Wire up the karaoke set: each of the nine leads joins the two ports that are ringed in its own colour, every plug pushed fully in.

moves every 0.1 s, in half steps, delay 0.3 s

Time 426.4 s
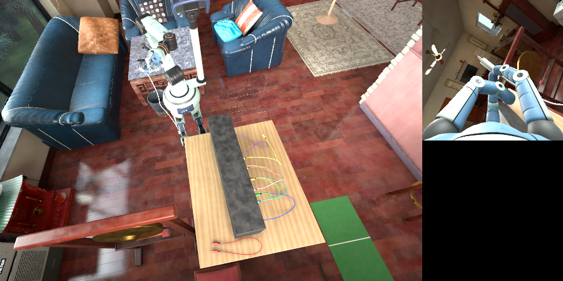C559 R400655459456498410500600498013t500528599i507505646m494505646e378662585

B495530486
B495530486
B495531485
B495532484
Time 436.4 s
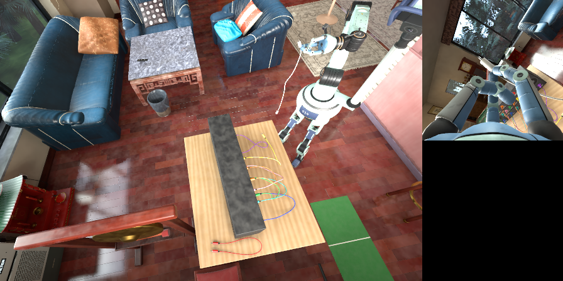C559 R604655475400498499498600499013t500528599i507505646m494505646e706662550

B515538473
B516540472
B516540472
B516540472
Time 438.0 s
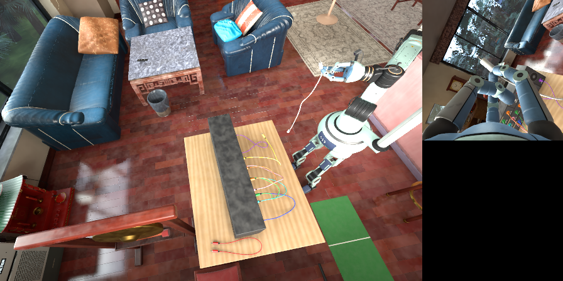C559 R617655430405498532498600500013t500528599i507505646m494505646e738662467

B514536475
B514535475
B514535476
B513534476
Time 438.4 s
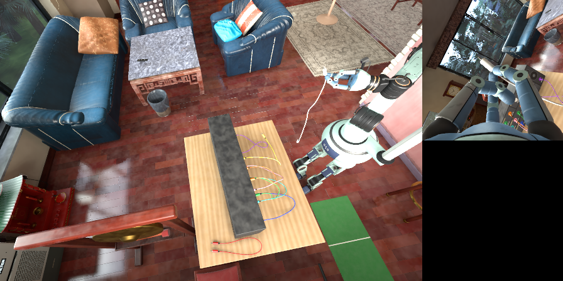C559 R618655419408498540498600500013t500528599i507505646m494505646e742662446

B513533477
B512531478
B512530479
B512530479
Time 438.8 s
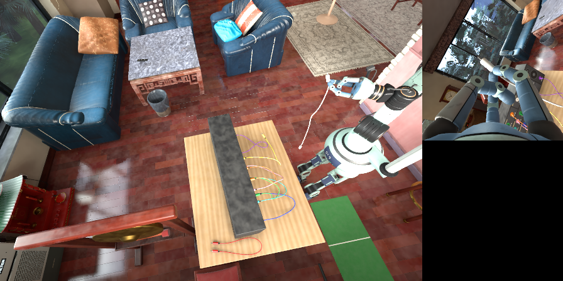C559 R618655409411498546498600500013t500528599i507505646m494505646e743662427

B511529480
B510527481
B510525482
B510524483
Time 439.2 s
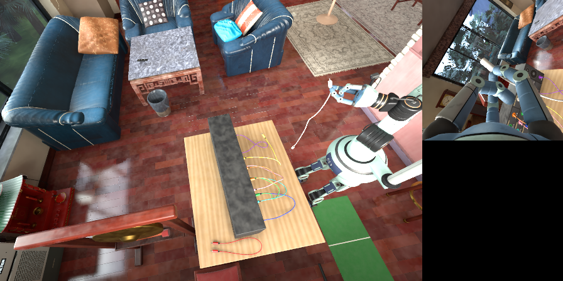C559 R617655400415498552498600500013t500528599i507505646m494505646e744662410

B509523484
B508522485
B508520486
B507518487
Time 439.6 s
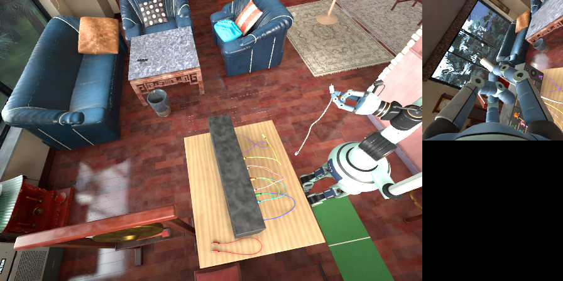C559 R616655392418498557498600500013t500528599i507505646m494505646e743662396

B506517488
B506516489
B506514490
B505512491
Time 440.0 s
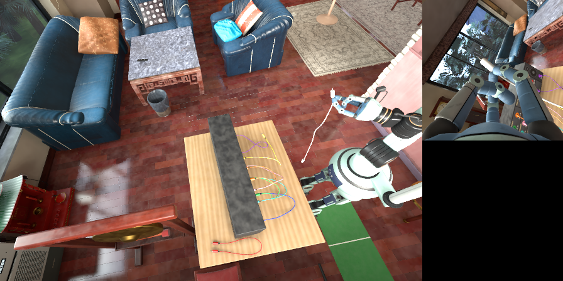C559 R615655387420498560498600500013t500528599i507505646m494505646e742662385

B504511493
B503509494
B502507495
B502505496
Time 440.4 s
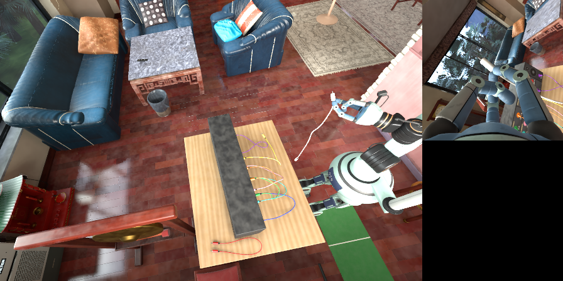C559 R614655383422498563498600500013t500528599i507505646m494505646e741662378

B502504497
hold
hold
hold
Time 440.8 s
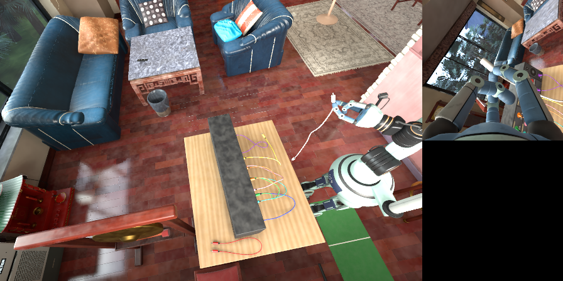C559 R614655381423498564498600500013t500528599i507505646m494505646e740662375

hold
hold
hold
hold
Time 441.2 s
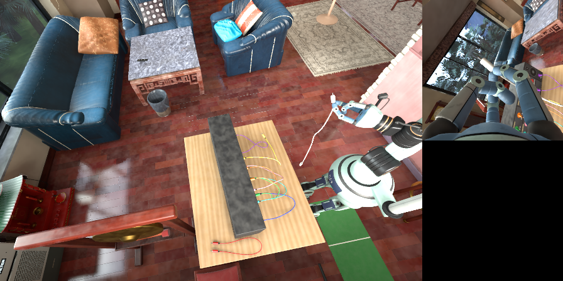C559 R613655381423498564498600500013t500528599i507505646m494505646e740662375

hold
hold
hold
hold
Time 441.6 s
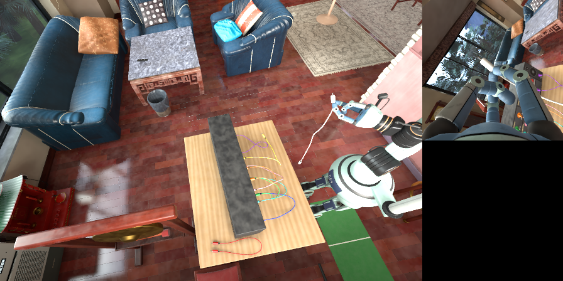C559 R613655381423498564498600500013t500528599i507505646m494505646e740662375

hold
hold
hold
hold
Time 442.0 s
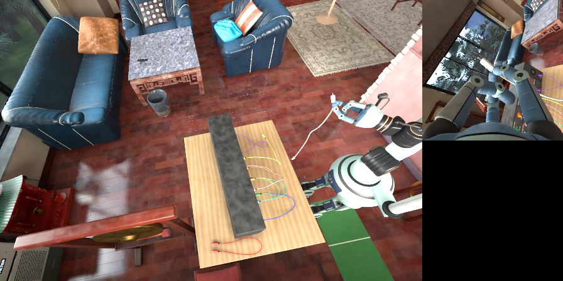C559 R613655381423498564498600500013t500528599i507505646m494505646e740662375

hold
hold
hold
hold
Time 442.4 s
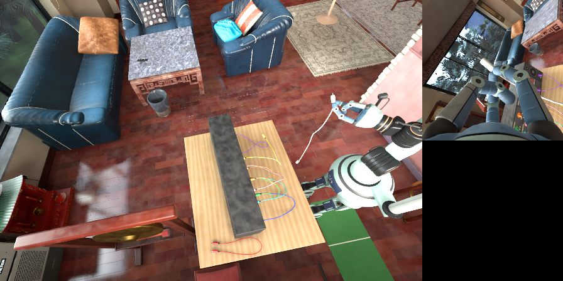C559 R613655381423498564498600500013t500528599i507505646m494505646e740662375

hold
hold
hold
hold
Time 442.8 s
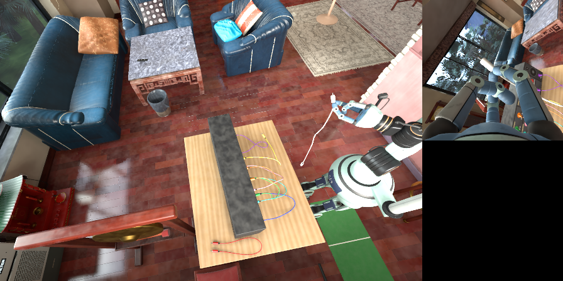C559 R613655381423498564498600500013t500528599i507505646m494505646e740662375

hold
hold
hold
hold
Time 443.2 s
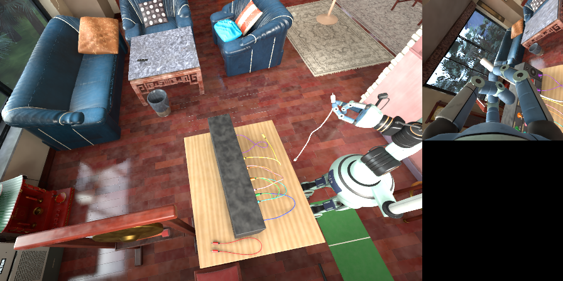C559 R613655381423498564498600500013t500528599i507505646m494505646e740662375

hold
hold
hold
hold
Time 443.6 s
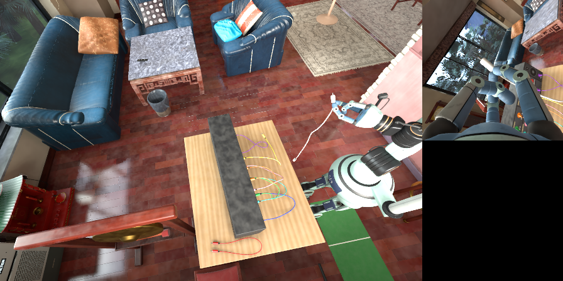C559 R613655381423498564498600500013t500528599i507505646m494505646e740662375

hold
hold
hold
hold
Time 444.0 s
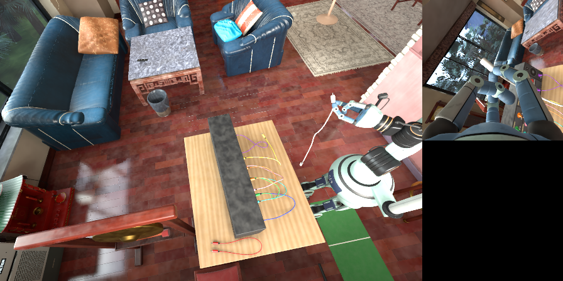C559 R613655381423498564498600500013t500528599i507505646m494505646e740662375

hold
hold
hold
hold
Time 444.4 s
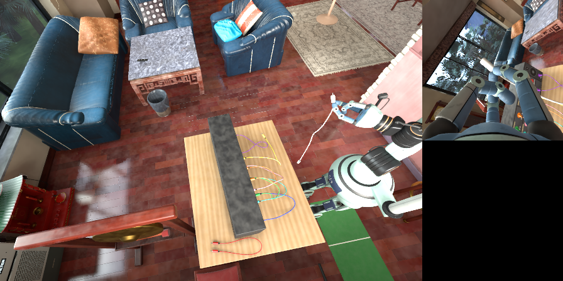C559 R613655381423498564498600500013t500528599i507505646m494505646e740662375

hold
hold
hold
hold
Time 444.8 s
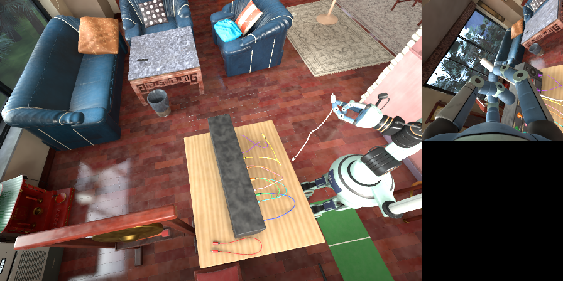C559 R613655381423498564498600500013t500528599i507505646m494505646e740662375

hold
hold
hold
hold
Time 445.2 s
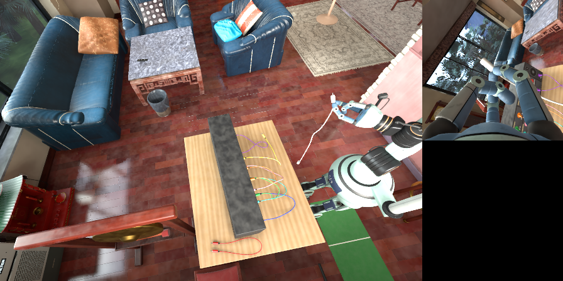C559 R613655381423498564498600500013t500528599i507505646m494505646e740662375

hold
hold
hold
hold
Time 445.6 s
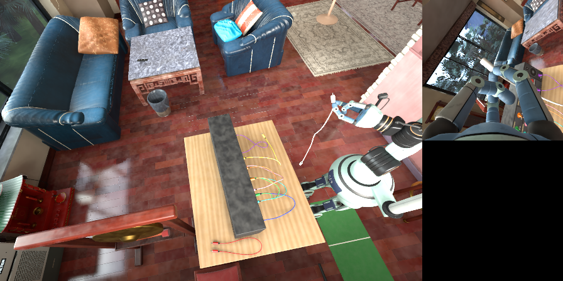C559 R613655381423498564498600500013t500528599i507505646m494505646e740662375

hold
hold
hold
hold
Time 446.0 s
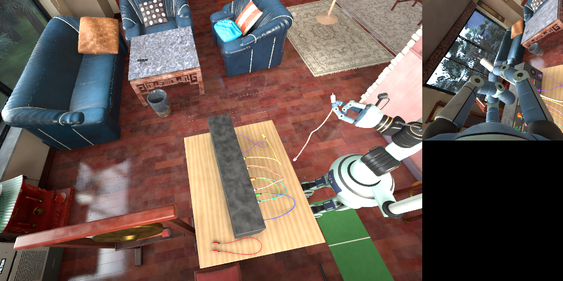C559 R613655381423498564498600500013t500528599i507505646m494505646e740662375

hold
hold
hold
hold
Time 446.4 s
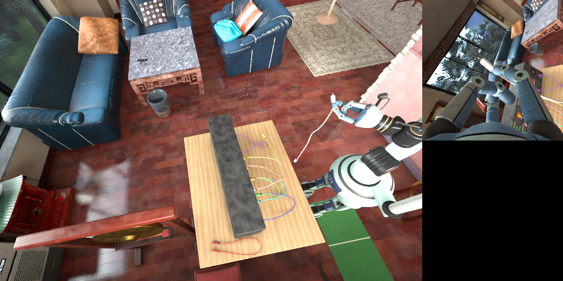C559 R613655381423498564498600500013t500528599i507505646m494505646e740662375

hold
hold
hold
hold
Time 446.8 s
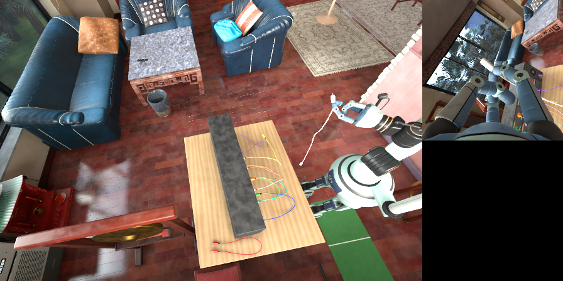C559 R613655381423498564498600500013t500528599i507505646m494505646e740662375

hold
hold
hold
hold
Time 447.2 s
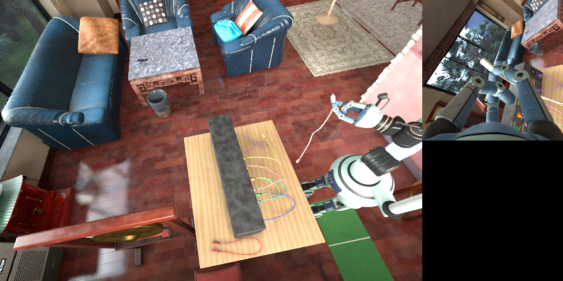C559 R613655381423498564498600500013t500528599i507505646m494505646e740662375

hold
hold
hold
hold
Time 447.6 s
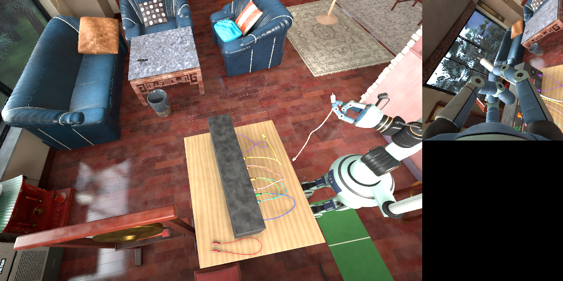C559 R613655381423498564498600500013t500528599i507505646m494505646e740662375

hold
hold
hold
hold
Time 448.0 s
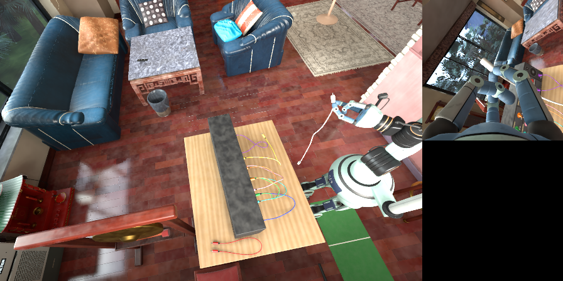C559 R613655381423498564498600500013t500528599i507505646m494505646e740662375

hold
hold
hold
hold
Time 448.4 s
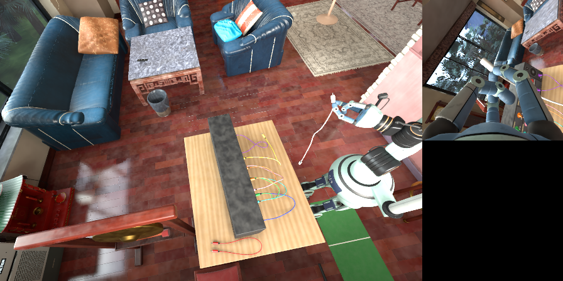C559 R613655381423498564498600500013t500528599i507505646m494505646e740662375

hold
hold
hold
hold
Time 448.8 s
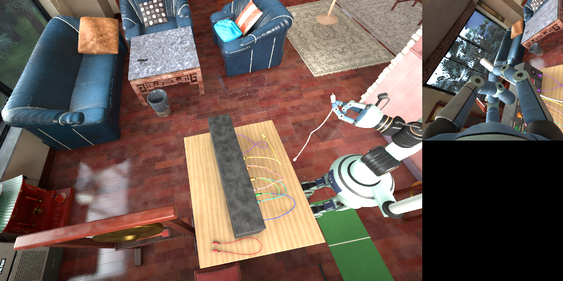C559 R613655381423498564498600500013t500528599i507505646m494505646e740662375

hold
hold
hold
hold
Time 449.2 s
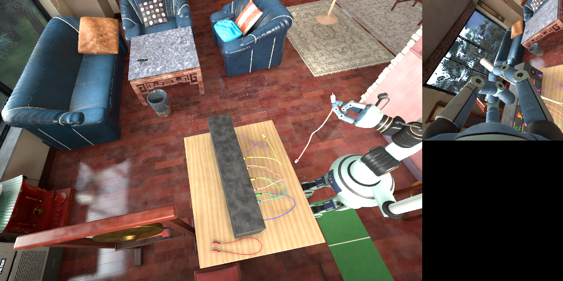C559 R613655381423498564498600500013t500528599i507505646m494505646e740662375

hold
hold
hold
hold
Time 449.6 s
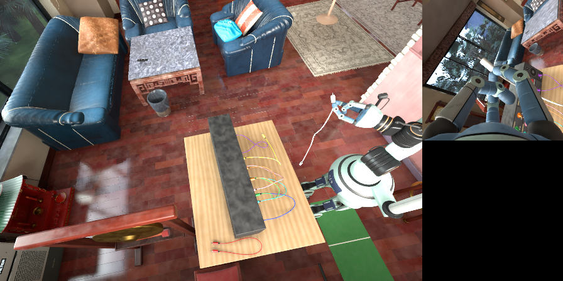C559 R613655381423498564498600500013t500528599i507505646m494505646e740662375

hold
hold
hold
hold
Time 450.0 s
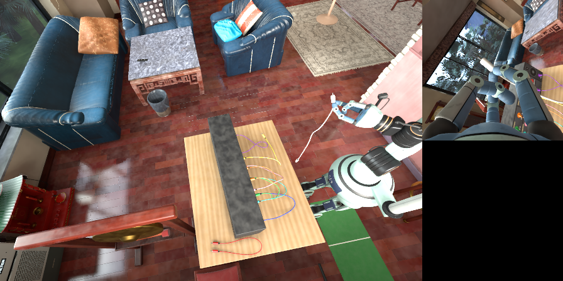C559 R613655381423498564498600500013t500528599i507505646m494505646e740662375

hold
hold
hold
hold
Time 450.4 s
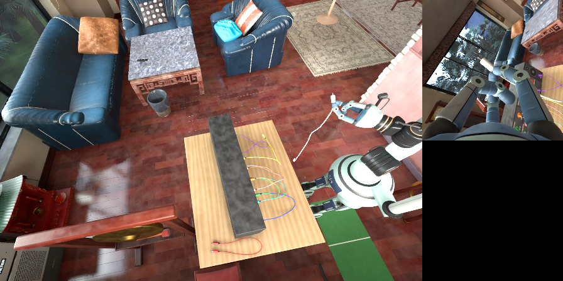C559 R613655381423498564498600500013t500528599i507505646m494505646e740662375

hold
hold
hold
hold
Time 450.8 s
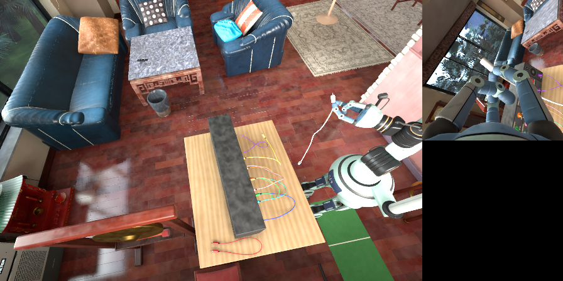C559 R613655381423498564498600500013t500528599i507505646m494505646e740662375

hold
hold
hold
hold
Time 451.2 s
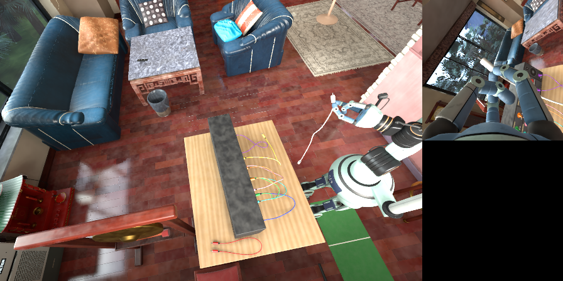C559 R613655381423498564498600500013t500528599i507505646m494505646e740662375

hold
hold
hold
hold
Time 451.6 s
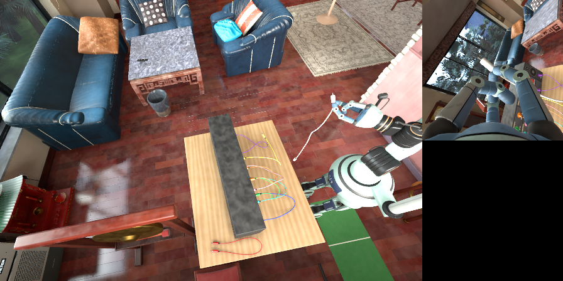C559 R613655381423498564498600500013t500528599i507505646m494505646e740662375

hold
hold
hold
hold
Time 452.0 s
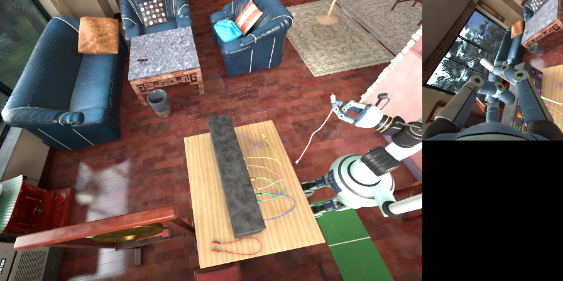C559 R613655381423498564498600500013t500528599i507505646m494505646e740662375

hold
hold
hold
hold
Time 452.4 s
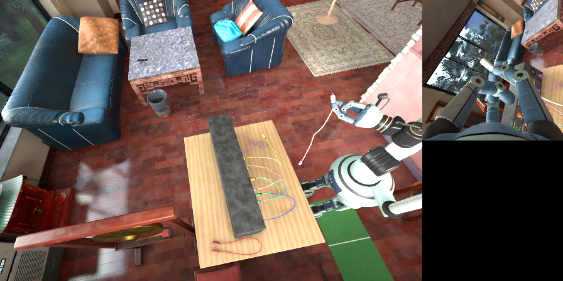C559 R613655381423498564498600500013t500528599i507505646m494505646e740662375

hold
hold
hold
hold
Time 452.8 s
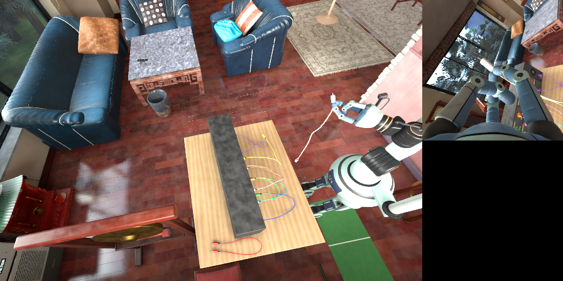C559 R613655381423498564498600500013t500528599i507505646m494505646e740662375

hold
hold
hold
hold
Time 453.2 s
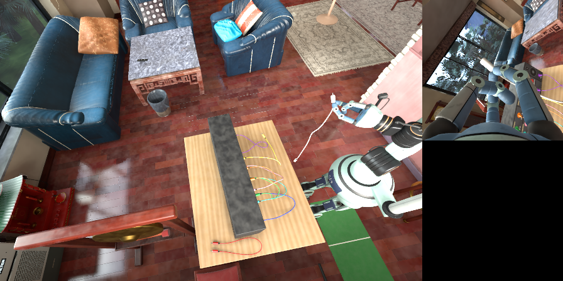C559 R613655381423498564498600500013t500528599i507505646m494505646e740662375

hold
hold
hold
hold
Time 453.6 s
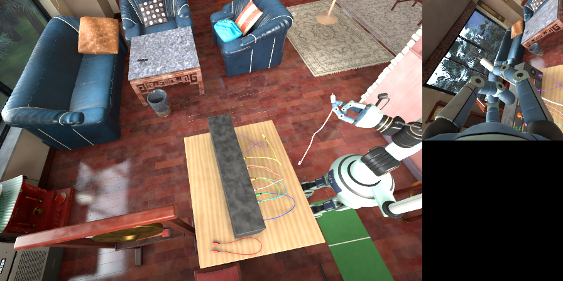C559 R613655381423498564498600500013t500528599i507505646m494505646e740662375

hold
hold
hold
hold
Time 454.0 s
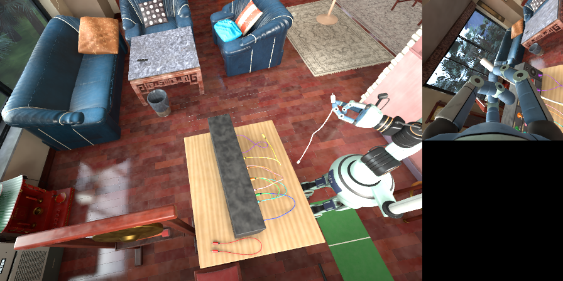C559 R613655381423498564498600500013t500528599i507505646m494505646e740662375

hold
hold
hold
hold
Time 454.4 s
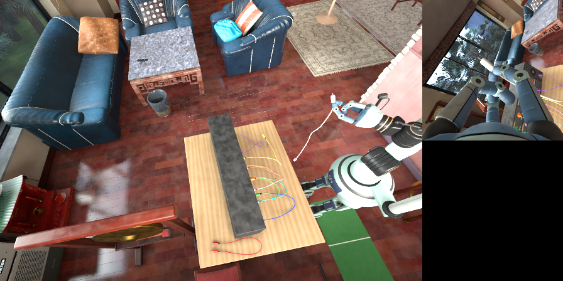C559 R613655381423498564498600500013t500528599i507505646m494505646e740662375

hold
hold
hold
hold
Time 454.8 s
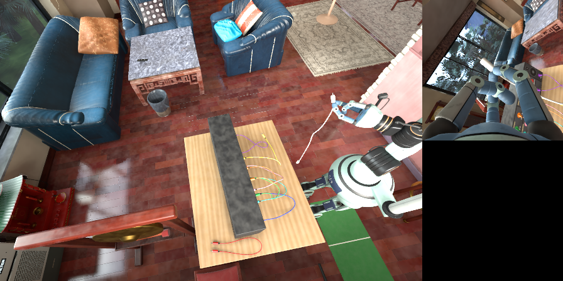C559 R613655381423498564498600500013t500528599i507505646m494505646e740662375

hold
hold
hold
hold
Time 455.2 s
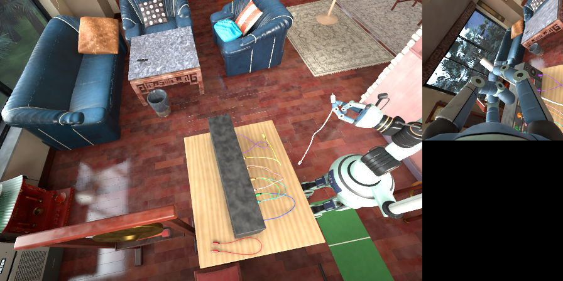C559 R613655381423498564498600500013t500528599i507505646m494505646e740662375

hold
hold
hold
hold
